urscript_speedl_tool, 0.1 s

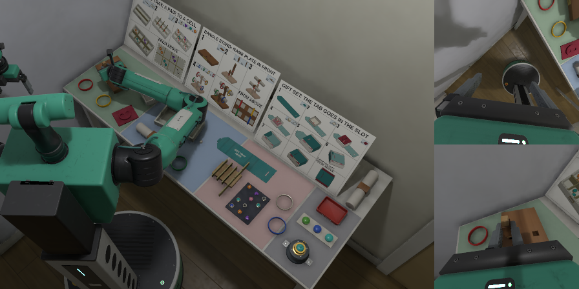R -528 1365 1293, -51 50 70, 81 1 58, 19. L -778 1159 980, 0 100 0, 100 0 -2, 110. Base. Camera 1456, -1 85 53, 100 1 0

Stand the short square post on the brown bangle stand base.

speedl(in_tool([-0.018, 0.008, 0.004, -0.05, 0.03, 0.00]), a=5) # right
rq_move(255) # right
speedl(in_tool([0.000, 0.000, 0.000, 0.00, 0.00, 0.00]), a=5) # left
rq_move(0) # left
set_base([0.000, 0.000, 0.00])
